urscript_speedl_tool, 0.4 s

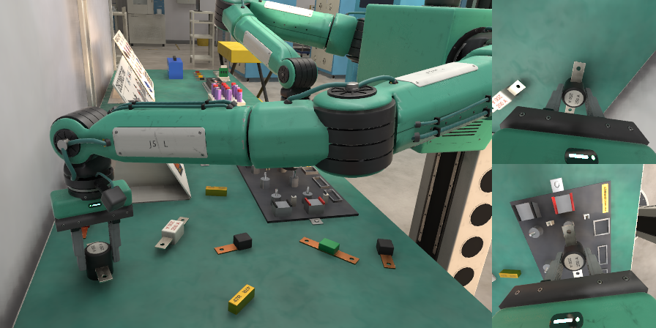R 128 362 957, 1 100 1, 97 -1 23, 41. L -223 398 555, 0 100 -1, -87 0 -49, 41. Base. Camera 1229, 2 38 93, 100 -4 0

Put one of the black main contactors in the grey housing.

speedl(in_tool([0.004, 0.000, 0.001, 0.00, 0.00, 0.00]), a=5) # right
rq_move(182) # right
speedl(in_tool([0.000, 0.000, 0.000, 0.00, 0.00, 0.00]), a=5) # left
rq_move(183) # left
set_base([0.000, 0.000, 0.000])
